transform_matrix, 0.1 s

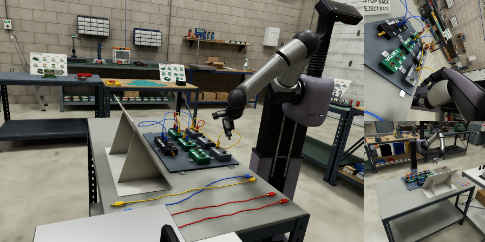R 168 -404 166, -1 18 -98, -100 1 1, 11, tips 13 23 104, 13 56 105, 5 36 63, -8 34 55. Base. Camera 1104 -745 503, -95 15 -29, 13 99 8
matrix: -0.013 -1.000 -0.007 0.168 -0.983 0.012 0.184 -0.404 -0.184 0.009 -0.983 0.166; gripper: 0.011; thumb: 0.013 0.023 0.104; index: 0.013 0.056 0.105; middle: 0.005 0.036 0.063; ring: -0.008 0.034 0.055
base: 0.000 0.000 0.000

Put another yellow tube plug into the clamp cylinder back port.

matrix: 0.119 -0.990 -0.074 0.210 -0.865 -0.140 0.482 -0.361 -0.487 0.006 -0.873 0.148; thumb: 0.013 0.022 0.104; ring: -0.008 0.034 0.056
